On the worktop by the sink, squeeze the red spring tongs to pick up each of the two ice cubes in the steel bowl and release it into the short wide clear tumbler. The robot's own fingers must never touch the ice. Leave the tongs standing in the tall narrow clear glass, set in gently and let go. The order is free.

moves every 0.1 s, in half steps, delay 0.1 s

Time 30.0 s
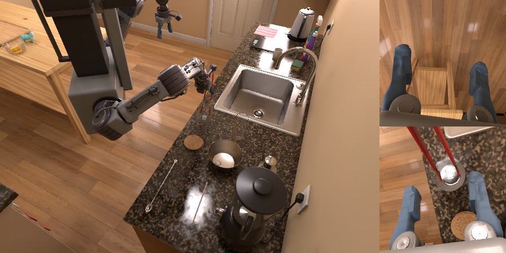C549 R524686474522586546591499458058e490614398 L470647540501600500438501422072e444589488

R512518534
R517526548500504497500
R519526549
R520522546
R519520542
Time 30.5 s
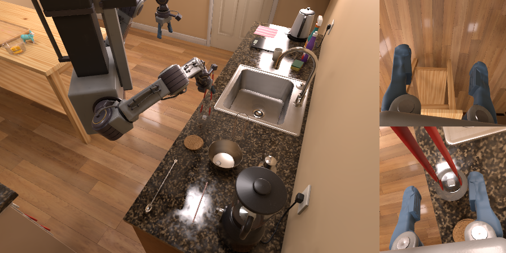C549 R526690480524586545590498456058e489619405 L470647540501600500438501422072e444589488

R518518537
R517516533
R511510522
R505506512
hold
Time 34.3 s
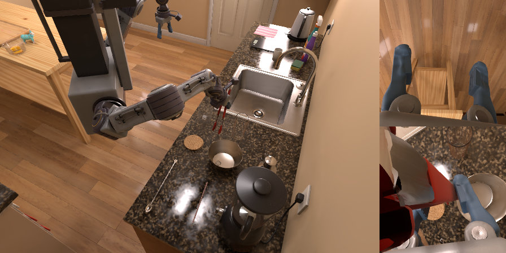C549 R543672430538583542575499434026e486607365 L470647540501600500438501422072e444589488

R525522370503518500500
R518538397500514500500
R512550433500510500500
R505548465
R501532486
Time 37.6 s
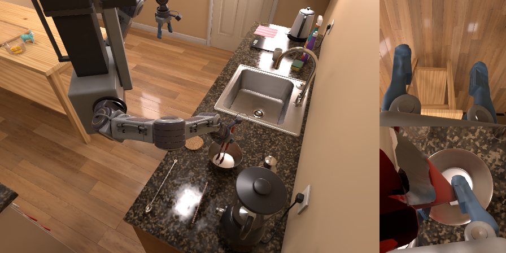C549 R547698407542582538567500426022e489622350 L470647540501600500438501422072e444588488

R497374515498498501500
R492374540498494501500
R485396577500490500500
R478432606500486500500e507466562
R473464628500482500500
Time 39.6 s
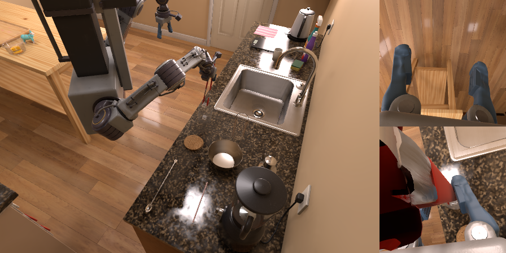C549 R530676486524583550590500456022e486615407 L470647540501600500438501422072e444589488

hold
hold
hold
R502498499
R503498497
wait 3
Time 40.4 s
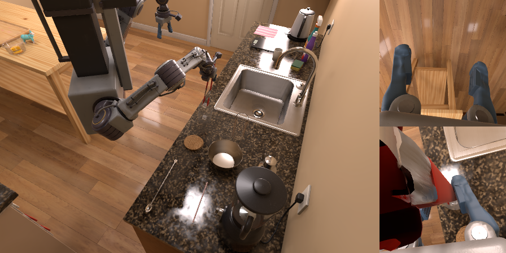C549 R530676486524583550590500456022e486615407 L470647540501600500438501422072e444589488

hold
R502530499
R504560499e518536500
R504582499
R503584497
R502574499
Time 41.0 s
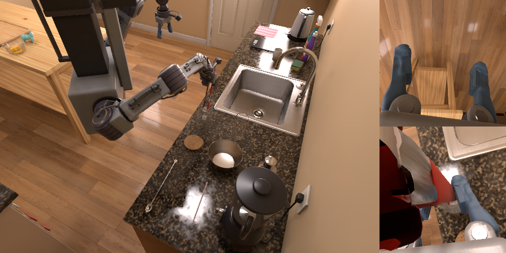C549 R531685485524583550590500456022e488620407 L470647540501600500438501422072e444588488

R499562498
R500538500
hold
R500506500
hold
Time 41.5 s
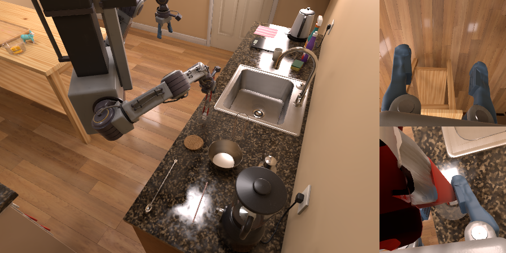C549 R531695485524583550590500456022e490626408 L470647540501600500438501422072e444588488

hold
hold
R500500500500500500510
R500500500500500500505
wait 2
R500482500
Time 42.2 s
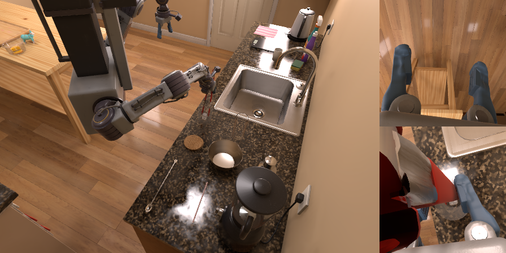C549 R531695485524583550590500456028e490626408 L470647540501600500438501422072e444588488

R500452500
R502416499
R505386496502502499500
R514372486503506497500
R533372468505514496500
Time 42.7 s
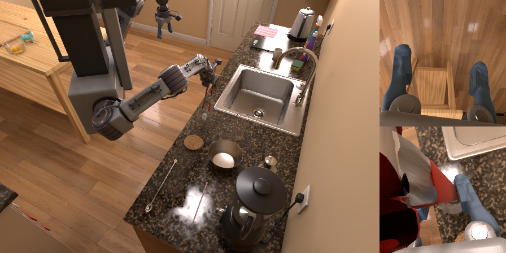C549 R531684485525583551590500456028e489620407 L470647540501600500438501422072e444588488

R555388447506524495500
R575410425509532492500
R590430411514538491500
R595444401514542491500
R601454399512542490500e514496445
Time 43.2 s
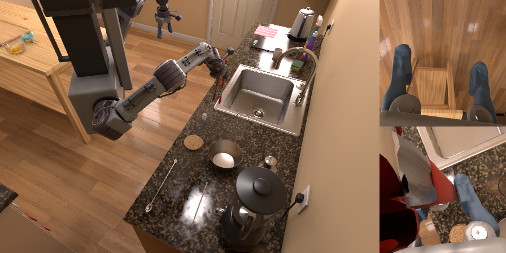C549 R544662472538578550580499440028e487610398 L470647540501600500438501422072e444588488

R605464401511536491500
R606476405508526494500
R605490414
R589508429
R566524451
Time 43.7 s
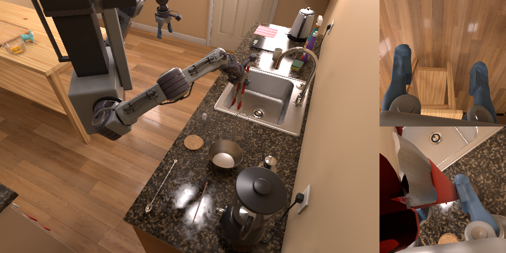C549 R566656453551573545566501425028e490611390 L470647540501600500438501422072e444588488

R540530470
hold
hold
hold
hold
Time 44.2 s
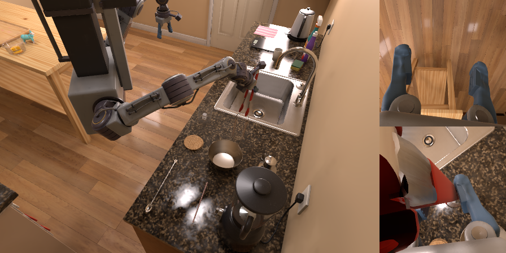C549 R572660448551573545566500425028e493616390 L470647540501600500438501422072e444588488

hold
hold
hold
R498500501
hold
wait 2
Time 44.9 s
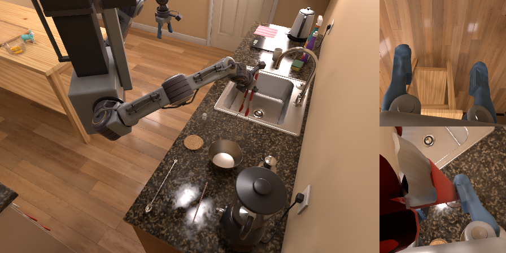C549 R572660448551573545566500425028e493616390 L470647540501600500438501422072e444588488

R500498500500500500490
R500498500500500500490
R500498500500500500490
R500500500500500500490
hold
hold
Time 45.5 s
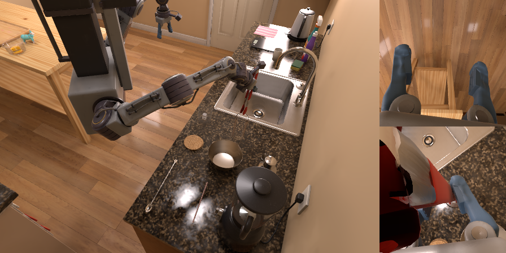C549 R572660448551573545566500425019e493616390 L470647540501600500438501422072e444588488

R500504500
R500524500
R498552501
R497584500
R497606500
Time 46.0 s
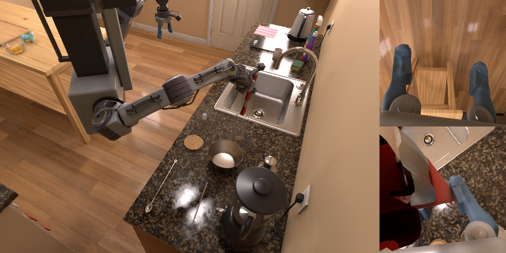C549 R572664448551573545566500425017e494617389 L470647540501600500438501422072e444588488

R499618498
R500620500
R500610500
R499594498
R499572498
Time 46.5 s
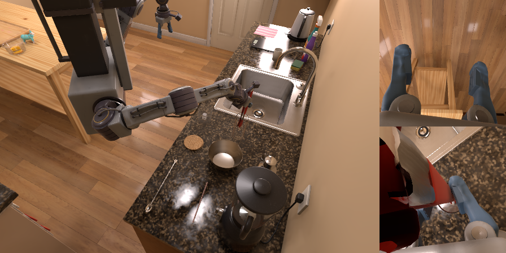C549 R572686448551573545566500425017e498628388 L470647540501600500438501422072e444588488

R499554498
R500542500
R500534500
R500524500
hold
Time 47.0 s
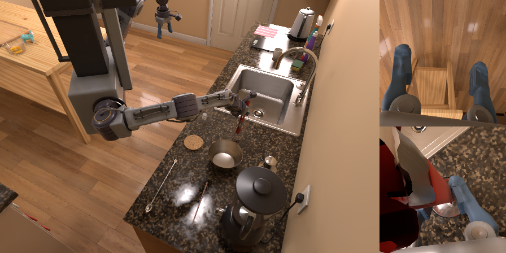C549 R572698448551573545566500425017e499634389 L470647540501600500438501422072e444589488

hold
hold
hold
R500500500498500501540
R500500500498500501540
R500500500500500500540
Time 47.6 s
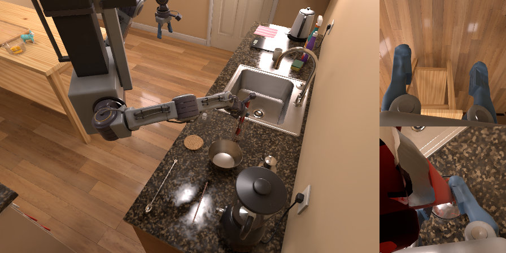C549 R572700448551573545566500425017e499635389 L470647540501600500438501422072e444588488

R500500500500502500540
R499500498500500500540
R500500500500500500540
R500500500500500500534
hold
